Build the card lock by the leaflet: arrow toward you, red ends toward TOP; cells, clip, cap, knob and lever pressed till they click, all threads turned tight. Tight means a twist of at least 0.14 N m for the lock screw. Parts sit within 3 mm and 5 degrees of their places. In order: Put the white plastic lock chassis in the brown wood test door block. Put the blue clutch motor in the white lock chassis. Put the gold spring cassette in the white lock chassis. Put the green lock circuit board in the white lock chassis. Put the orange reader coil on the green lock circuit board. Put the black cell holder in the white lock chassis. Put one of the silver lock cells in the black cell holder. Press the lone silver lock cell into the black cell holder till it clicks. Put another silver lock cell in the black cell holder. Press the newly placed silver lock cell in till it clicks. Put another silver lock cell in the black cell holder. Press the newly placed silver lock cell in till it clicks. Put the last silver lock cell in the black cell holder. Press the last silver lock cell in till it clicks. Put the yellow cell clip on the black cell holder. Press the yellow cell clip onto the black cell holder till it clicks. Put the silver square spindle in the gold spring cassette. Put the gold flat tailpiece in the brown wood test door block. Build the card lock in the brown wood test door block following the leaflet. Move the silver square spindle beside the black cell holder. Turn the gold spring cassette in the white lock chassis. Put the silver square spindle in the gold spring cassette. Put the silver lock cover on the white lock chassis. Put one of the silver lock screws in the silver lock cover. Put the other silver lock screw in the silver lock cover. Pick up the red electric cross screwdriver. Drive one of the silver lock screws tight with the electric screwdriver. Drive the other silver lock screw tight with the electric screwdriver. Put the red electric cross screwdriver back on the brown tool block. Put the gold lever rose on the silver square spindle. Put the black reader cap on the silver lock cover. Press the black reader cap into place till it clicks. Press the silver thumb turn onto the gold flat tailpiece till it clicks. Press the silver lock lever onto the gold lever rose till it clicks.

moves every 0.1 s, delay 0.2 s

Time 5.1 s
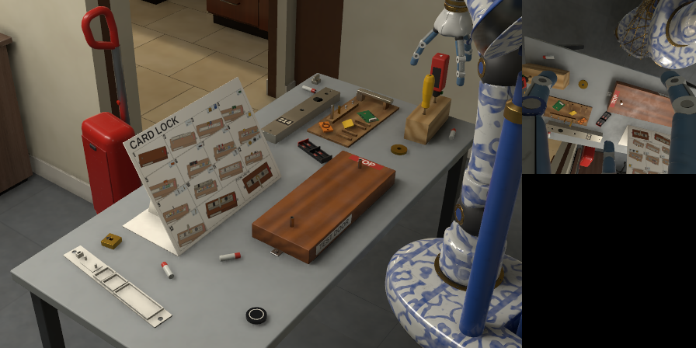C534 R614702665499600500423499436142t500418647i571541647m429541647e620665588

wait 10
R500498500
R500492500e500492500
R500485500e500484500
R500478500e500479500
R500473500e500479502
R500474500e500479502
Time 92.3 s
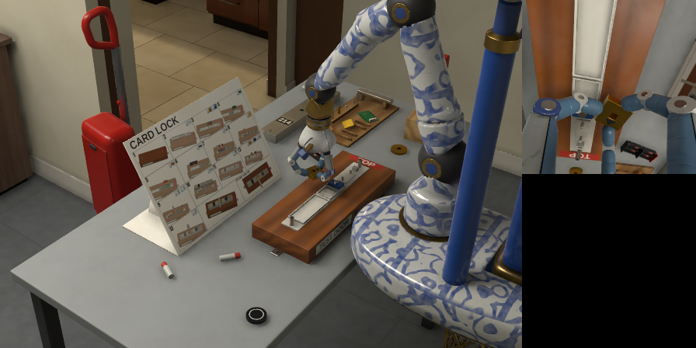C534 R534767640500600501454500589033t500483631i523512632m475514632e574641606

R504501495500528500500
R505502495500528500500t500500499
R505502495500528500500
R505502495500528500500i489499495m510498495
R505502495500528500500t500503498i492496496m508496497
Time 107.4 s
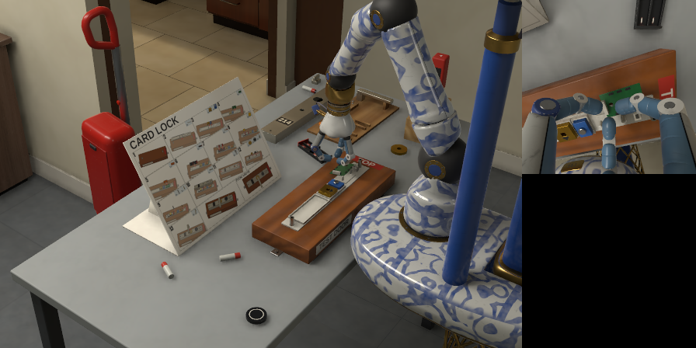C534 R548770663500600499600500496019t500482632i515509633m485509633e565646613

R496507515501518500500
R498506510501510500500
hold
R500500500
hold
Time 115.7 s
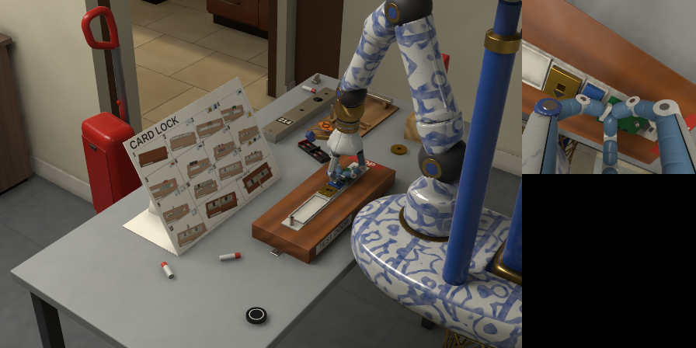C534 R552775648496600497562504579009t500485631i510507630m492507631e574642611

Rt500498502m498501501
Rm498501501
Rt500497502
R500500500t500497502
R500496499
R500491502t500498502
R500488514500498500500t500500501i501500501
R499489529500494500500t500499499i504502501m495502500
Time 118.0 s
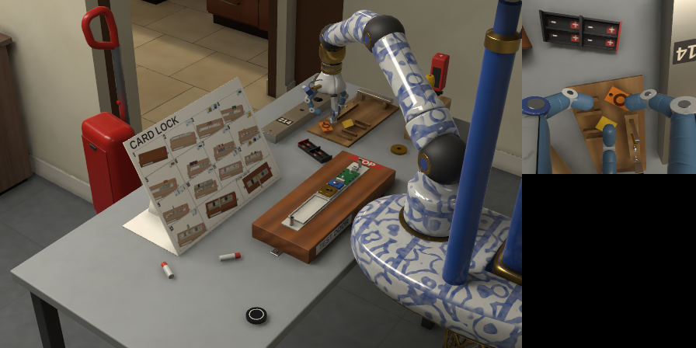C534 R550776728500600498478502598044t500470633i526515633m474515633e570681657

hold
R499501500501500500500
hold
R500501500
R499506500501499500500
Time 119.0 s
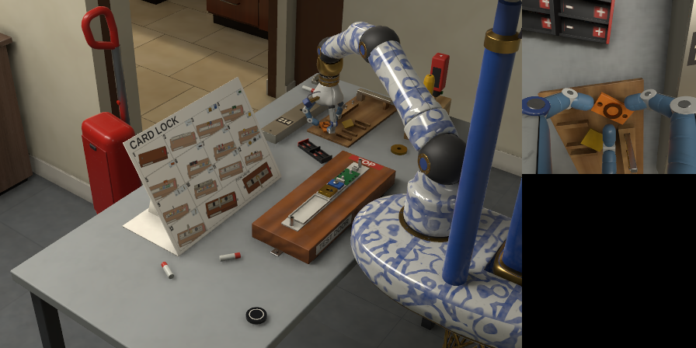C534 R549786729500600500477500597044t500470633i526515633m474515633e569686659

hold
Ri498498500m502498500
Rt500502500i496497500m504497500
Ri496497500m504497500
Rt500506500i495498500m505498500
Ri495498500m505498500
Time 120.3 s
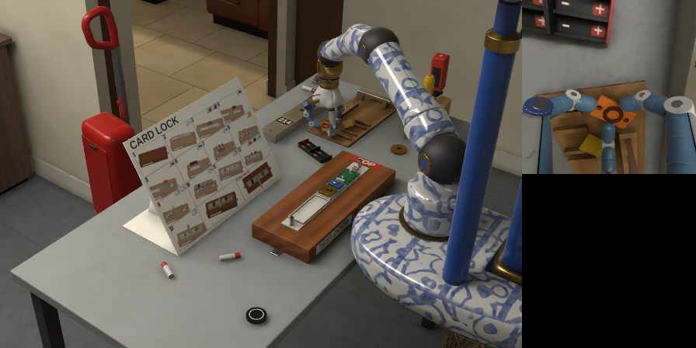C534 R549787729500600500477500597033t500474632i521511632m479511632e569687659

R500488499t500503499
R500485499
R500486500
R500491501
hold
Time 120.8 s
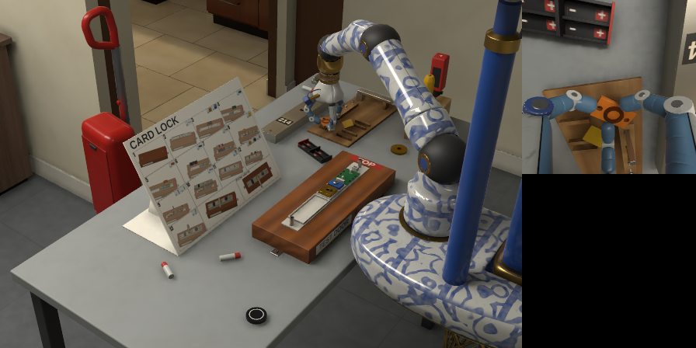C534 R549781729500600500477500597033t500475631i521511632m479511632e569684658

hold
hold
R501498486500492500500i491498495m509498495
R503496473500484500500
R504493465501478500500e511466483
R504494464500474500500e513468483
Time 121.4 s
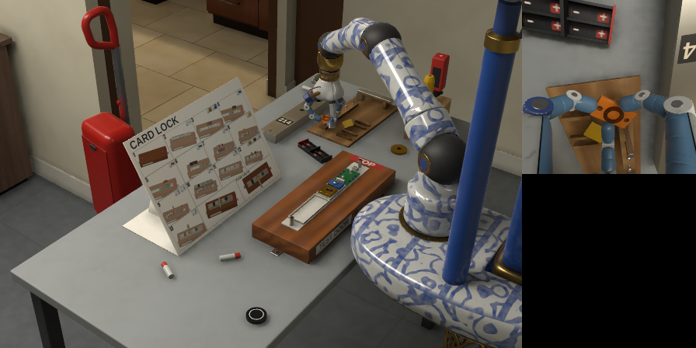C534 R549780726500600500470500596033t500475631i521511632m479511632e570678655

R504494466500472500500
R504494468499472499500
R504495470499472499500
R504496472499471500500
R503496473500472500500
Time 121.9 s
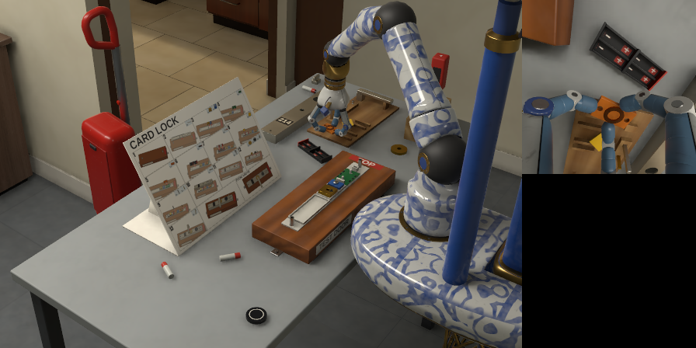C534 R551777708500600502430499571033t500475631i521511632m479511632e576663646

R503495473500472500500
R503495474500472500500t500502500i490498495m510498495
R503496475499472500500
R503496474499472499500
R503496474499472499500i491499495m509499495
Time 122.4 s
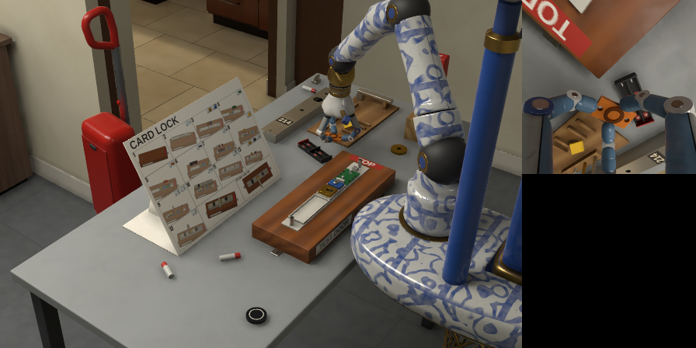C534 R553775694499600502404498528033t500475632i521511632m479511632e582655640

R504496474500472500500
R504496474500472500500
R503496472499472500500i490498495m510498495
R503496471499472500500t500501499
R504496470499472500500
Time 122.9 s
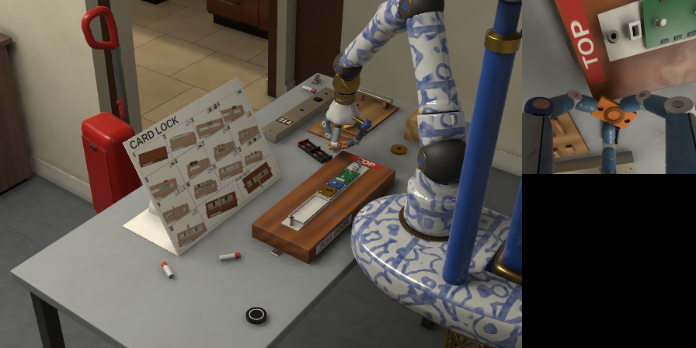C534 R554773680498600502403498477033t500475632i521512632m479512632e587649633

R504496468499471500500
R504496465499472500500
R504497463499473500500
R504501467499480500500t500501500
R504505474499487500500i490499496
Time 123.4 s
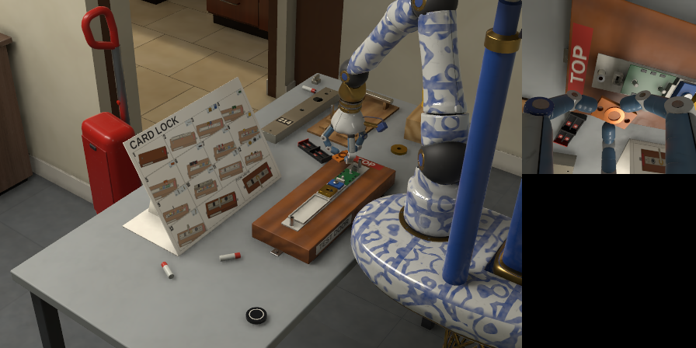C534 R556771664497600500426498432033t500475632i521512632m479512632e592644624

R502504485499493500500
hold
Ri490498495
hold
hold
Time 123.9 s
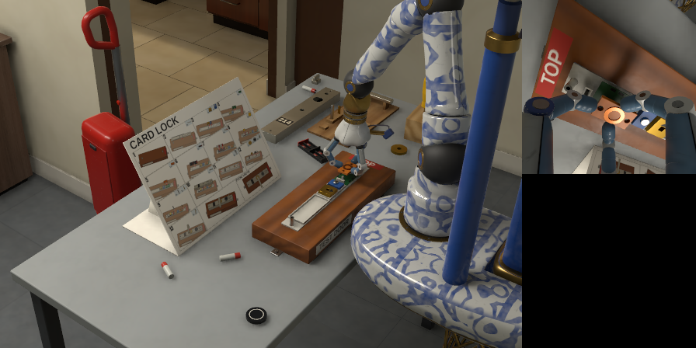C534 R557772654497600499440497420033t500475632i521512632m479512632e592642621

R500502500m510499495
R499503499501500499500
R499504499i490499495
R499504499
R500506499
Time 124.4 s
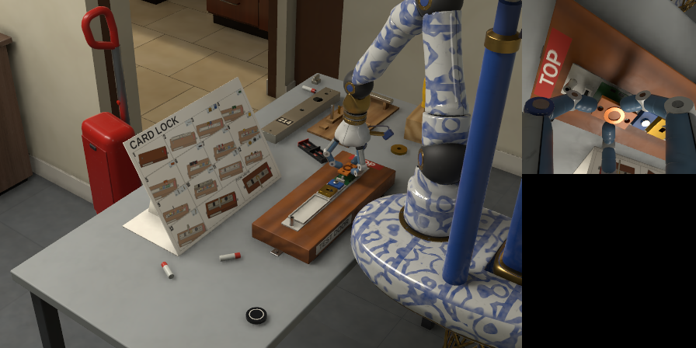C534 R557773654498600499439498420033t500475632i521512632m479512632e591643622

R500507500
hold
R500501500
hold
hold
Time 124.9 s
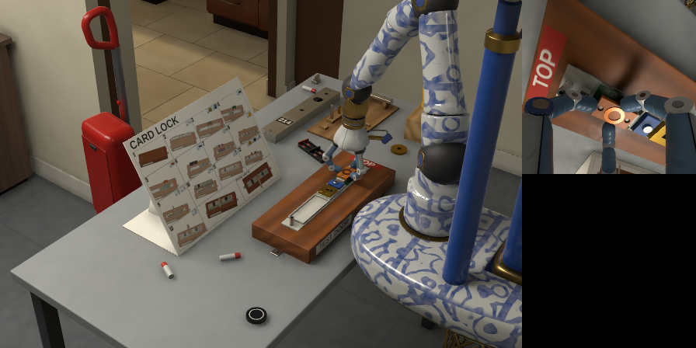C534 R557775654498600499439498420033t500475632i521512632m479512632e590644624

Ri493499497m507499497
R500500500t500501500i497500499m503500499
Rt500499500i501500500m499500500
Rt500498500i501501500m499501500
Rt500497500i502501500m498501500
Rt500497500i503502500m497502500
Rt500496500
Rt500496500i502501500m498501500
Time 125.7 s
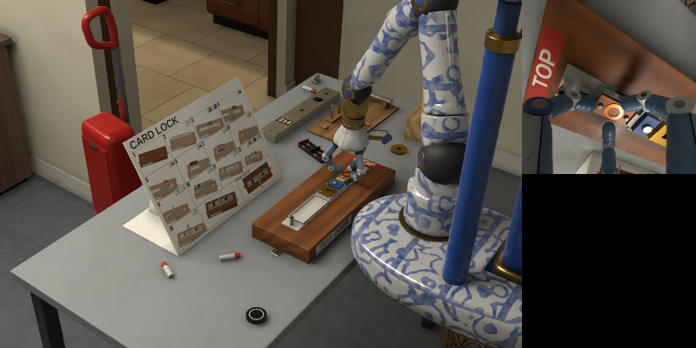C534 R556775654498600499439498420037t500474632i523513632m477513632e590644624

Rt500495501
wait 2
Rt500495502
hold
Rt500494502
hold
R501499502
R501494502t500494502
R501489503500501500500t500494502
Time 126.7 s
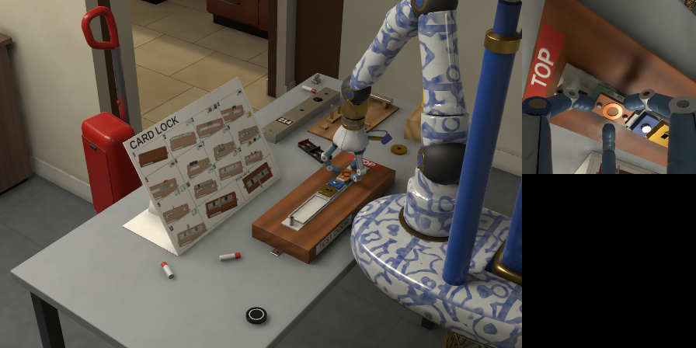C534 R556775653498600500440499420041t500472632i525514633m475514633e590644624

R498484509500505500500t500495501
R492482517500510499500t500499501i504502502m496502502
R488487526501520499500i504503502
R486493532501528498500
R486497532502532498500
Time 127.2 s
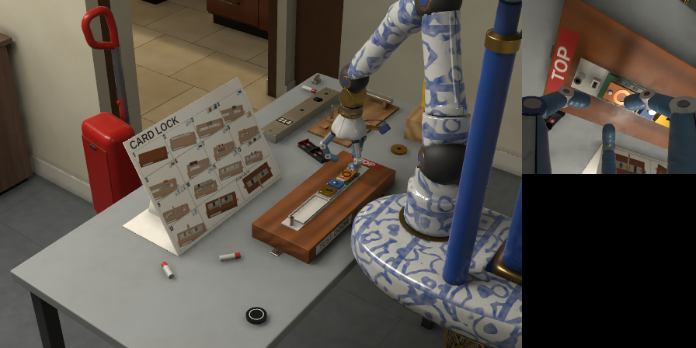C534 R554768660499600500428500431049t500466634i528515634m473515634e590643622

R487498530502533498500m499501500
R489499527502533498500
R489499526501533498500
R489499525501533498500
R489500524501533498500
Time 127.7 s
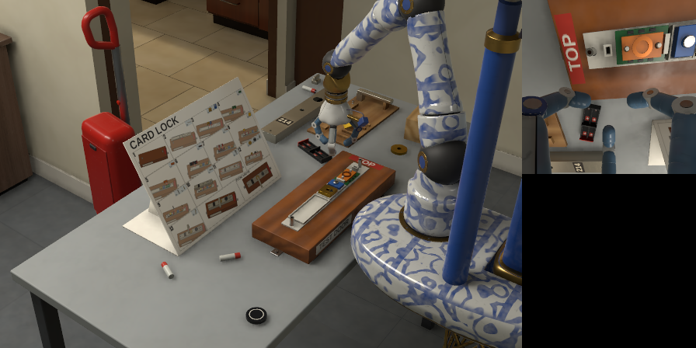C534 R548767676505600501402505483051t500466634i529517634m471517634e582648629

R489500525500533498500
R489500526500534498500
R490501526500533498500
R489503526500533498500
R488506529499533498500
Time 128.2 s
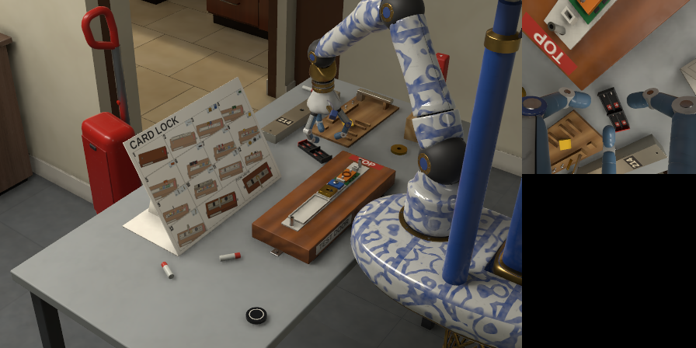C534 R542767689508600496409509541051t500466634i529517634m471517634e574656637

R487510531499532499500
R487519530499527499500
R489527527500520499500
R493530518500511500500
R497526507
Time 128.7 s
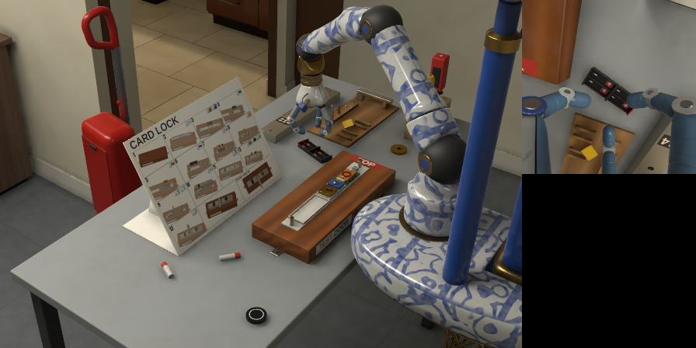C534 R536777705508599489444514582051t500466634i529517634m471517634e565672649

R500515501501500501500
hold
hold
hold
R500507500
